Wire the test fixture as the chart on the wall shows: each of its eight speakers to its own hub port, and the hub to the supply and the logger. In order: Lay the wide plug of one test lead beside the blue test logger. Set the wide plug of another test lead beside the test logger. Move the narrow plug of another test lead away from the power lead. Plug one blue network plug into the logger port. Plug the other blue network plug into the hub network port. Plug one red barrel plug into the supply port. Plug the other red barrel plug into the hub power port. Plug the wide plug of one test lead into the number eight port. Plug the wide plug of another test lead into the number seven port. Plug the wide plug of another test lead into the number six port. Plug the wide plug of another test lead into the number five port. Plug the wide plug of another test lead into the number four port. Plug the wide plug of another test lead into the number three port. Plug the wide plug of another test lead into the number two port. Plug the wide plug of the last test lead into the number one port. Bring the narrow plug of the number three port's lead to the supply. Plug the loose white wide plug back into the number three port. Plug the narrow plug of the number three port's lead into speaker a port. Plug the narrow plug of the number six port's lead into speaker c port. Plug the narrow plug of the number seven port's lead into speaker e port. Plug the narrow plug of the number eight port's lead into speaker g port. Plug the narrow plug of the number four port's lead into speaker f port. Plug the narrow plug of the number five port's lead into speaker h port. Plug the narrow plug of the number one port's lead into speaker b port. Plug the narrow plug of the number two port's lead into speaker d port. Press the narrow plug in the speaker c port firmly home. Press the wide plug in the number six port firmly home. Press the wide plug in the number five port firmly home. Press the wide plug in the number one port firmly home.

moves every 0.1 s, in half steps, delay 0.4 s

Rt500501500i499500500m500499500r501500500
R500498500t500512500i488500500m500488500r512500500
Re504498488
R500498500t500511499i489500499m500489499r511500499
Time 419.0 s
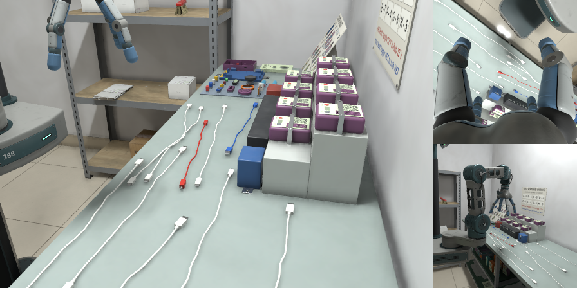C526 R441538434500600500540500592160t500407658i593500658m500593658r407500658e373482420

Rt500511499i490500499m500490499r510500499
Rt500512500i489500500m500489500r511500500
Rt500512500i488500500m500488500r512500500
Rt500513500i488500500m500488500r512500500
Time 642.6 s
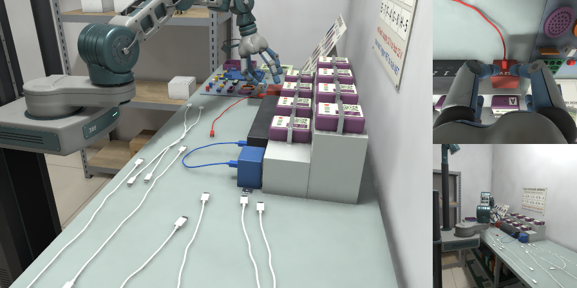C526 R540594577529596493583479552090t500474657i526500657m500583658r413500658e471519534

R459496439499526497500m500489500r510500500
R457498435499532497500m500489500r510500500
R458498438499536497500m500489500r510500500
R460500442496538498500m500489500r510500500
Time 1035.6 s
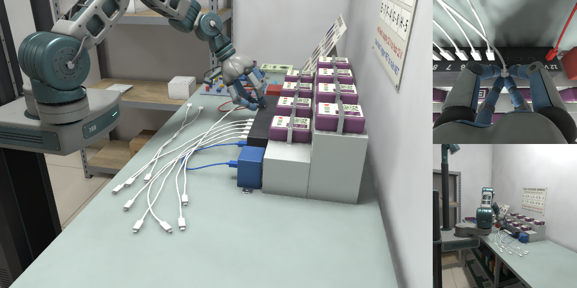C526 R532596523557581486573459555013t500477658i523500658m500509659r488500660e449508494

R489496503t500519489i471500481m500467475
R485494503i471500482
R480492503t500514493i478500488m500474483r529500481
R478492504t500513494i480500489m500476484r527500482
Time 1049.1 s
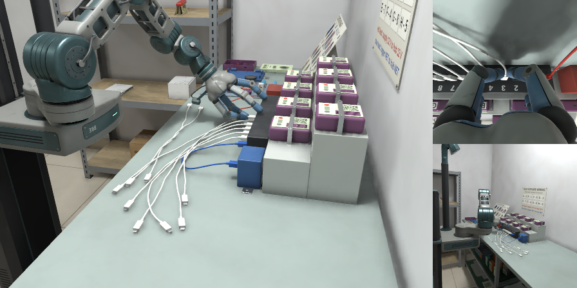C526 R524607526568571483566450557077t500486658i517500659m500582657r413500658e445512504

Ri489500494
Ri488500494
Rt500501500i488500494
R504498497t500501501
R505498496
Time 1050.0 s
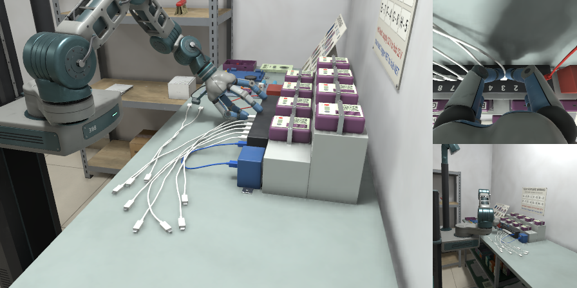C526 R524607526568571483566450557077t500486658i514500658m500582657r413500658e445512504

R522500489t500505496i505500502
R522500489t500507494i507500503
R518500491t500509494i506500503
Rt500510495i503500502
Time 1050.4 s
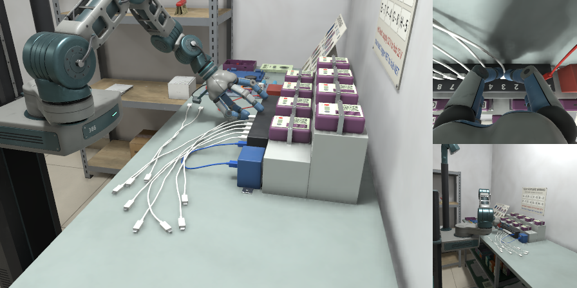C526 R525606526568571483566451557080t500484659i511500656m500582657r413500658e446512503

Rt500510497i497500500
hold
hold
hold
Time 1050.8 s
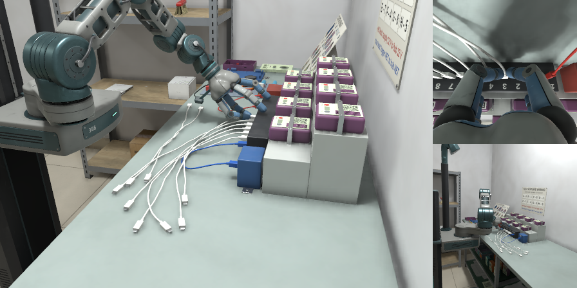C526 R526606525568572483566451557077t500486656i519500660m500582657r413500658e446512502

R510500498
R506500501
R504500502
R501500503
R500500504
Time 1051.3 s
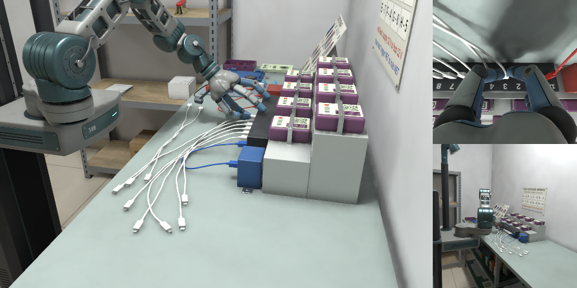C526 R526606524568572483566451557076t500487657i519500660m500582657r413500658e446512502

hold
Rt500494503
Rt500491504i496500499
Rt500489504i496500498
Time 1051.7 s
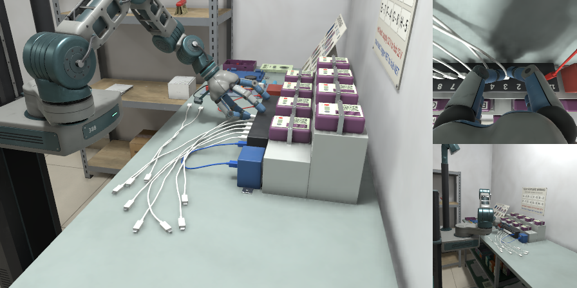C526 R526606524568571483566451557074t500489656i518500660m500582657r413500658e446512503

Ri496500498
Rt500489500i509500501
Rt500494499i509500501
Rt500497498i509500501
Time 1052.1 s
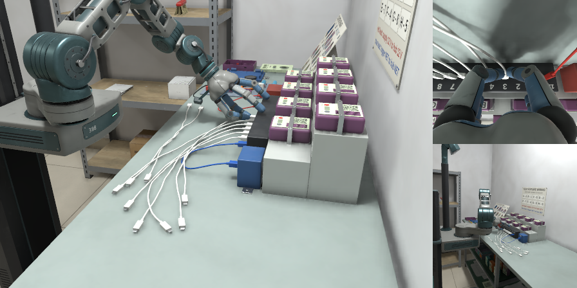C526 R526606525568571483566450557081t500483659i516500660m500582657r413500658e446512503

Rt500501498i503500499
R498500499t500502499
Ri500500498
hold
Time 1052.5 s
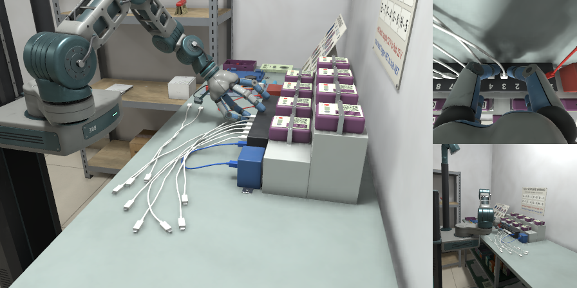C526 R526606525569571483566450557090t500473659i522500660m500582657r413500658e446512503

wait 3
R498494499
R497488501
R497478501501500507500
R497470501503500515500
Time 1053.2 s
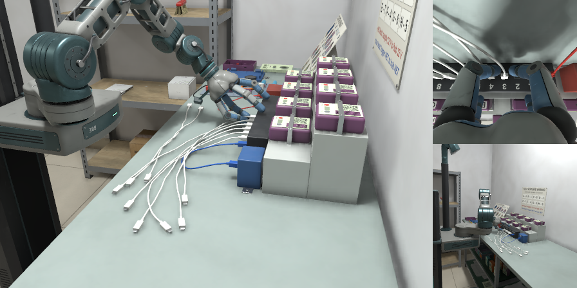C526 R526606525568571483566450557088t500475658i524500658m500582657r413500658e446512503

R504466497508500529500
R510466498510500541500
R515468497512500547500e537484458
R515470497512500547500
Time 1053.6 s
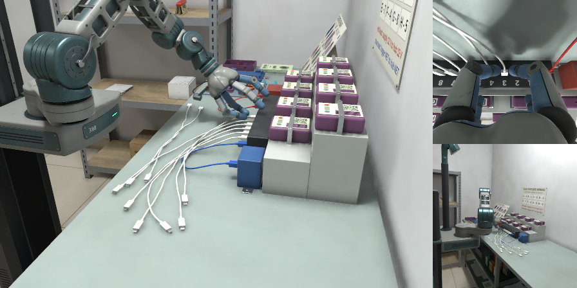C526 R525602525565575484568453556088t500475658i524500658m500582657r413500658e445508500

R511474497509500536500
R509484500506500523500
R504492500503500513500
hold
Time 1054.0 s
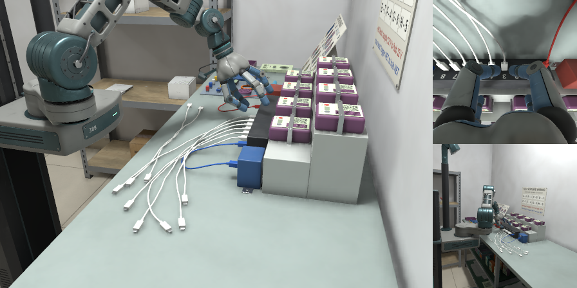C526 R526596525539592490580472553088t500475658i524500658m500582657r413500657e452504492

R501500498502500501500
hold
hold
R488500510500494500500m500494500r506500500
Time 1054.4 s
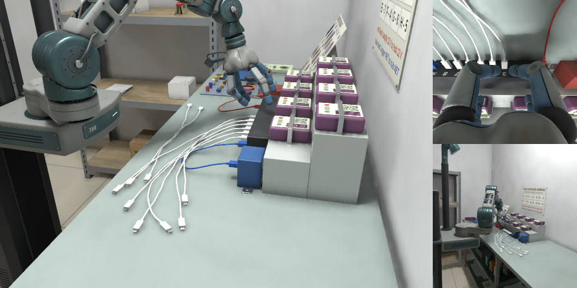C526 R527594525528596493583480553088t500475658i524500658m500582657r413500657e456504491

R477498524499488497500m500488500r512500500
R465496538499478497500m500488500r512500500
R457498545499470497500m500488500r511500500
R458498542501466498500m500488500r511500500
